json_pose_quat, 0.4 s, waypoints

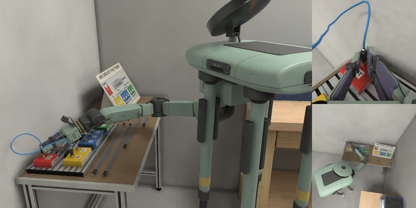R 466 708 892, -13 93 -34, 99 14 1, 13. Base. Camera -723 735 1462, 86 -40 -33, -43 -90 -2
{"arm": {"position": [0.466, 0.708, 0.892], "rotation": [0.433, -0.534, -0.619, -0.380], "gripper": 0.013}, "base": [0.000, 0.000, 0.000]}

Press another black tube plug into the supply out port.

{"arm": {"position": [0.466, 0.709, 0.872], "rotation": [0.427, -0.539, -0.624, -0.372], "gripper": 0.000}}
